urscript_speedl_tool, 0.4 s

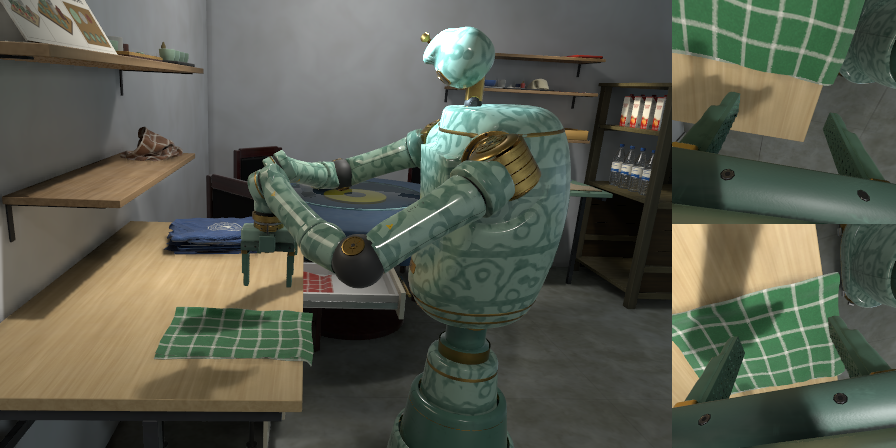R -131 412 1257, -1 100 -2, 100 1 3, 81. L -127 412 1038, 0 100 0, 100 0 3, 81. Base. Camera 1397, 1 26 97, 100 -5 0

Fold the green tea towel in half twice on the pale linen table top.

speedl(in_tool([-0.006, 0.041, 0.027, 0.30, 0.00, -0.01]), a=5) # right
rq_move(74) # right
speedl(in_tool([-0.001, 0.041, 0.029, 0.30, 0.00, 0.00]), a=5) # left
rq_move(72) # left
set_base([0.001, 0.001, 0.000])
